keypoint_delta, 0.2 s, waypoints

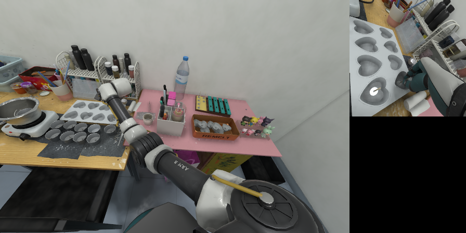R -286 507 537, -2 100 6, -70 -6 71, 0, tips 15 39 124, 16 54 126, 6 44 71, -10 41 62, -22 40 56. Base. Head -38 36. Camera 543, 10 72 69, 99 -13 0

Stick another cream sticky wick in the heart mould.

R500502500503500496497499503t500502501i500497499m500500500r500500502l500500500 B500501499
